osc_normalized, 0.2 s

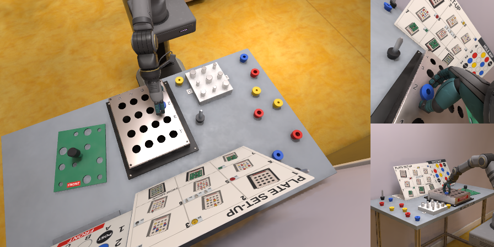R 599 -153 66, 0 1 -100, 96 -28 0, 43, tips 12 11 104, 18 67 105, 3 67 105. Base. Camera 926 -187 660, -35 13 -93, 39 92 -1

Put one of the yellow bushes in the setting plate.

[0.008, 0.026, 0.110, 0.000, 0.000, 0.014, -0.12, 0.000, 0.000, 0.000, 0.000, 0.000, 0.000, 0.000, 0.011, 0.000, 0.000, 0.000, 0.000]
